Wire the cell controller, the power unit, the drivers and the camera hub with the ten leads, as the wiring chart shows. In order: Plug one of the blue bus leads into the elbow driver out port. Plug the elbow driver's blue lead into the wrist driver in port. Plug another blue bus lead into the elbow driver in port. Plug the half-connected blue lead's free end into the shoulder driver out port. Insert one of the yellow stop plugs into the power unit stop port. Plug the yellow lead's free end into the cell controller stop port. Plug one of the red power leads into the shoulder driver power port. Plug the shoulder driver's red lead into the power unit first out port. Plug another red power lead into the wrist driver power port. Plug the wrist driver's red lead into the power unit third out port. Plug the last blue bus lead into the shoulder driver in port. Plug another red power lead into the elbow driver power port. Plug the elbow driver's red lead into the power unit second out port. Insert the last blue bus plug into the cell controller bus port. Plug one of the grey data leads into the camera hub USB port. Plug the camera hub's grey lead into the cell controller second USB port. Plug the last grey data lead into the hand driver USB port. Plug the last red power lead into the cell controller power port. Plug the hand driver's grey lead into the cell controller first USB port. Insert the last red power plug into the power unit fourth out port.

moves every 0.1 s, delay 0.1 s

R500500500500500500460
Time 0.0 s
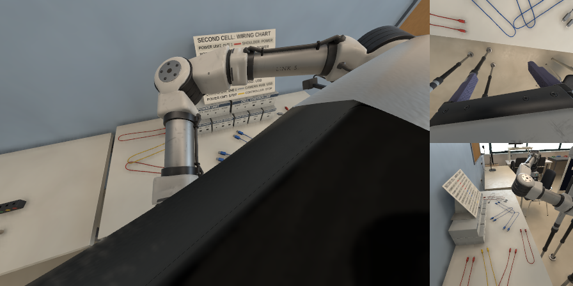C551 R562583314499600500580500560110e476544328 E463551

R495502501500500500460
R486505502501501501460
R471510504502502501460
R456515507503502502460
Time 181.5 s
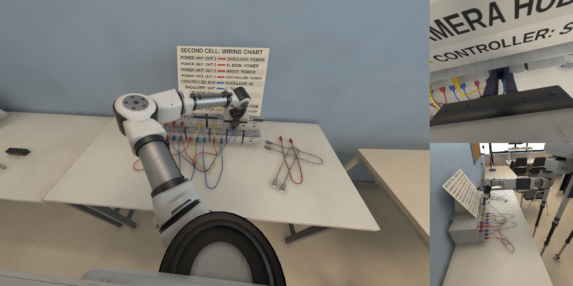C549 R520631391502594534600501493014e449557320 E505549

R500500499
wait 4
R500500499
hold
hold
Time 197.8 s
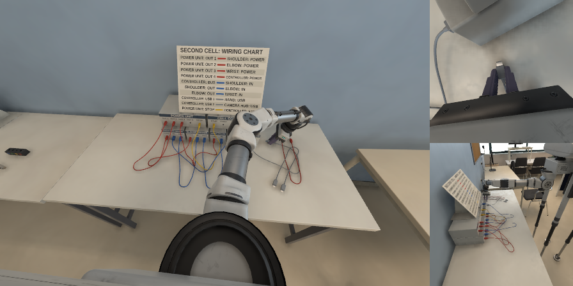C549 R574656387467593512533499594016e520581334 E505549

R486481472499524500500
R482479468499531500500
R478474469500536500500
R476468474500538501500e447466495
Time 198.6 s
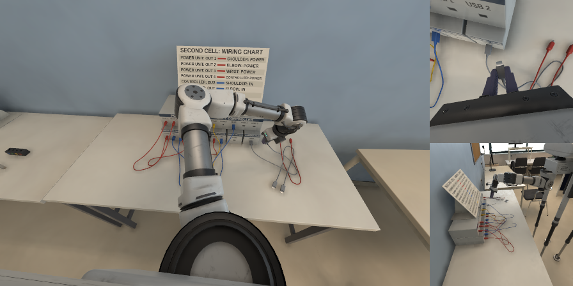C549 R557633369490593535596500529016e481557333 E505549

R474480517500528500500
R482491523500519500500
R491501525500511501500
R497506523
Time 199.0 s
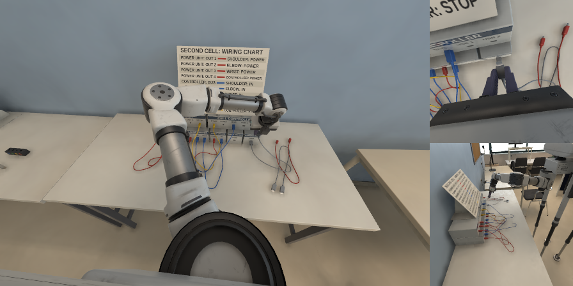C549 R547627377503593536600500493016e463554327 E505549

R500506517
R501504511
R500502506
hold
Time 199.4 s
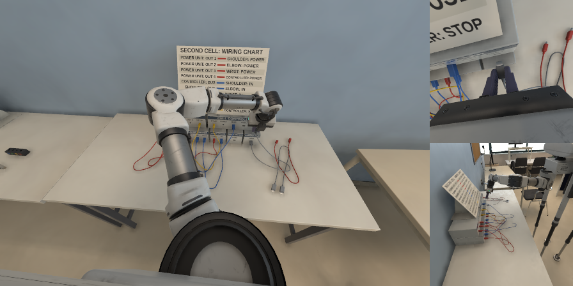C549 R547629382503593536600500492016e464557328 E505549

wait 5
R500500501
R500501502
R500503503e501499500
R500503504500501500500e501499500
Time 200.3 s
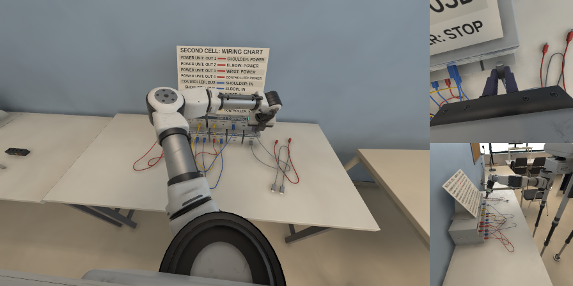C549 R547629383503593537600500492016e464557328 E505549

R500503504
R500502504
R500502504501500500500
R501501505
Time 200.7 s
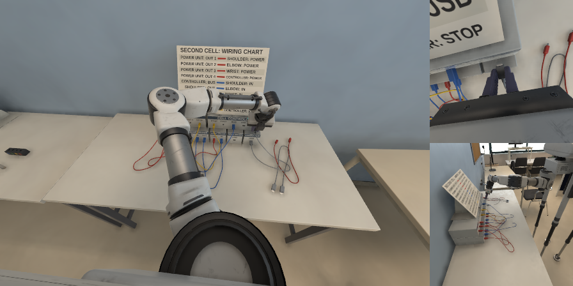C549 R547630385503593536600500491016e465557328 E505549

R501500506
R500500506
R500500506
R500500507
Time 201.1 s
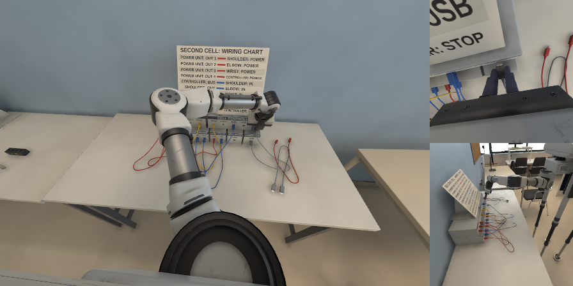C549 R547630387503593537600500491016e466558329 E505549

R501500508
R501500510
R501500511
R501500512
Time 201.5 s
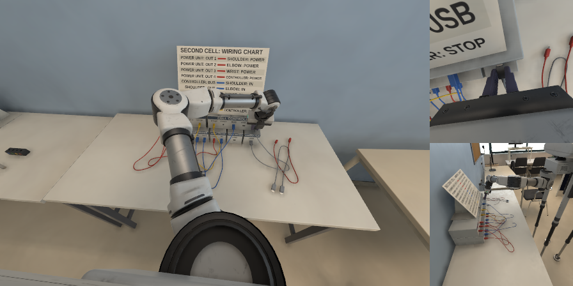C549 R547630388502593536600501491016e467559330 E505549

R501500509
hold
hold
R501500505
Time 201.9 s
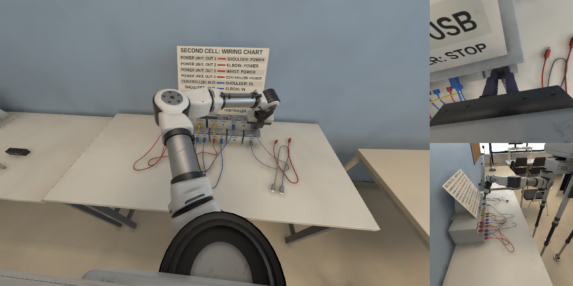C549 R548630389502594535600501491016e467559330 E505549

R501500501
R500500500
hold
hold
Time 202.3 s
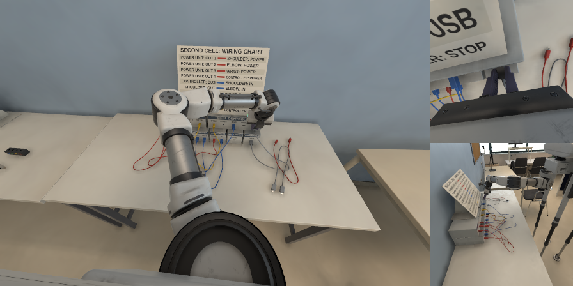C549 R547630388503593537600500491016e466559329 E505549

R500500500500500500511
hold
hold
hold
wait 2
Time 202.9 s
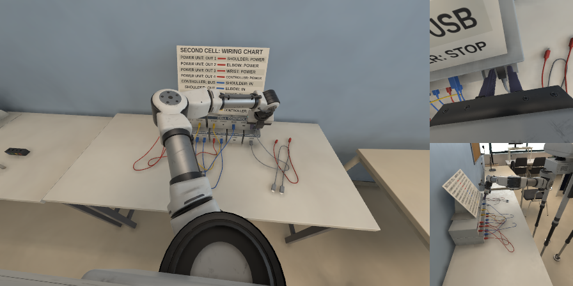C549 R547630389503593537600500491027e466559329 E505549

Re500496499
R500497497
R500493492
R499488485500503500500
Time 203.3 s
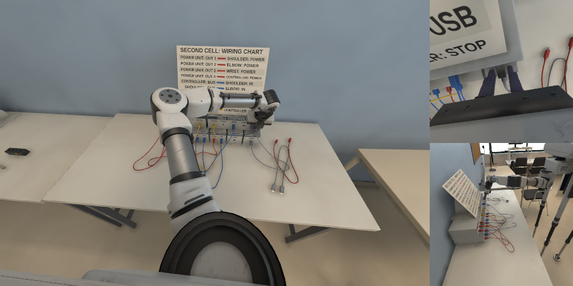C549 R547629387503593537600500491027e466557329 E505549

R498486480500508500503
R498488477500518500500e479493489
R498490476500527500500e475497487
R498494475499535500500e471503486
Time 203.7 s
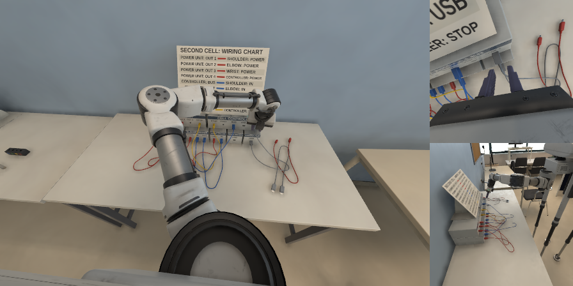C549 R547625379509593536596501473027e461555326 E505549

R498496474499539500500e471509486
R498498473499541500500e473513487
R499499471500542500500e475516488
R499500470500543500500e481518491
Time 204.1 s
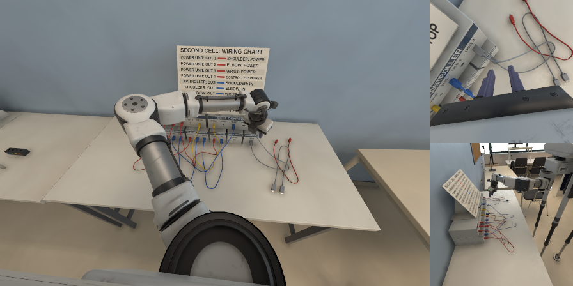C549 R546623368527593525568500426030e449558320 E505549

R499501470499543500500e486519494
R500503470499543500500e492522498
R503505471500543500500e498521502
R507508472500543501500e505520507
